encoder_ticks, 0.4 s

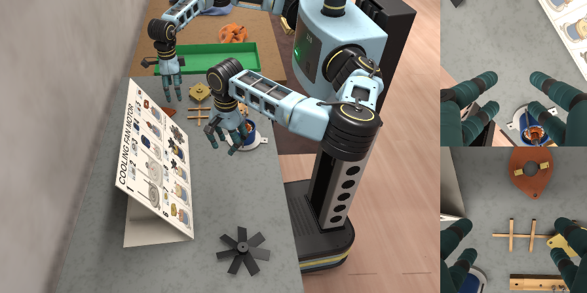R joints 100 27 -102 78 -78 86 -34, 532 -121 138, -5 0 -100, -11 -99 0, 84, tips 18 -50 131, 19 50 131, -19 50 131, -19 -50 131. L joints 116 63 -107 119 -77 90 12, 411 236 186, 0 0 -100, 74 -67 0, 32, tips 19 24 131, 19 -24 131, -19 -24 131, -19 24 131. Torso joints 717. Base. Camera 528 922 866, -10 -70 -70, -98 17 -3
3183,2356,889,2939,1165,3028,1658,84,18,-50,131,19,50,131,-19,50,131,-19,-50,131,3364,2764,832,3403,1169,3067,2186,32,19,24,131,19,-24,131,-19,-24,131,-19,24,131,717,0,0,2048

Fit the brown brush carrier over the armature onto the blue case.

3071,2290,867,2709,1107,2942,1361,84,19,-50,131,19,50,131,-19,50,131,-19,-50,131,3365,2764,832,3404,1170,3067,2186,32,19,24,131,19,-24,131,-19,-24,131,-19,24,131,717,0,0,2048
